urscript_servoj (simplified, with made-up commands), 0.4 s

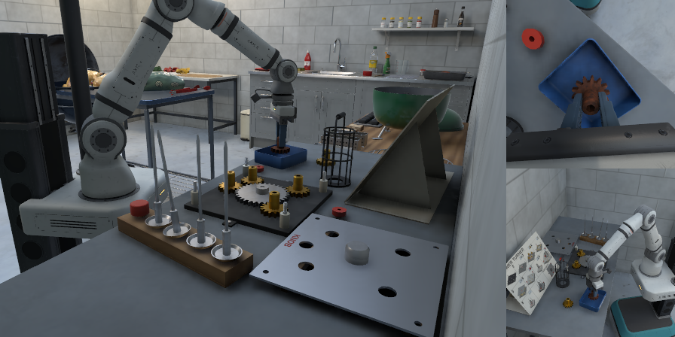R joints -26 25 99 0 55 8, 536 236 57, 0 0 -100, -32 95 0, 23. Torso joints 377. Base. Camera 565 -950 356, -9 94 -31, 99 10 1
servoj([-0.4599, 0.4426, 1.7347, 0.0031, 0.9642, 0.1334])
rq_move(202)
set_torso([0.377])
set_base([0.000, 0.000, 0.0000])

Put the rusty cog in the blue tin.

servoj([-0.4595, 0.4798, 1.7662, 0.0033, 0.8952, 0.1327])
rq_move(254)
